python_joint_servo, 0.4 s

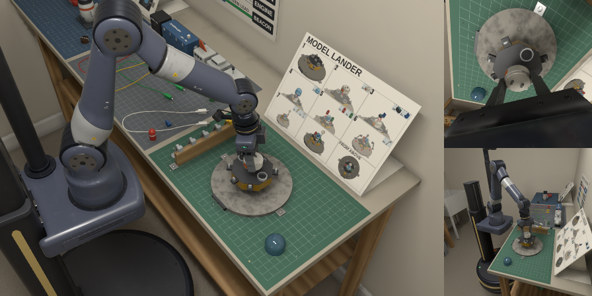R joints 23 27 98 -5 46 -158, 457 -179 110, 13 -12 -98, 66 75 0, 53. Torso joints 475. Base. Camera -35 -890 1096, 33 59 -74, 87 -49 -1
arm.servo_j([0.394, 0.475, 1.703, -0.084, 0.801, -2.755])
arm.gripper.move(0.053)
torso.move(0.475)
base.move(0.000, 0.000, 0.000)

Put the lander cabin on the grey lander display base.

arm.servo_j([0.391, 0.481, 1.704, -0.087, 0.797, -2.741])
arm.gripper.move(0.043)
